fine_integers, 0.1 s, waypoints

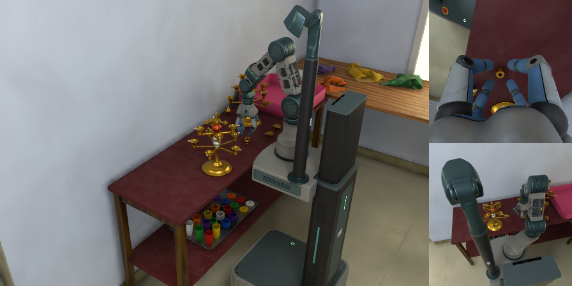R 414 -176 102, -1 1 -100, 94 -34 -1, 47, tips 0 -33 157, 33 0 157, 0 33 158, -33 0 158. Base. Camera -709 1617 1273, 51 -69 -51, -80 -60 0
41379,-17616,10172,-25653,-17931,-4,4678,0,-3259,15748,3297,0,15730,0,3319,15761,-3266,0,15774,0,0,0

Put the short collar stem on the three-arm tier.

42448,-19560,7722,-25843,-17855,-64,4666,0,-3247,15743,3244,0,15721,0,3326,15756,-3273,0,15769,0,2,0
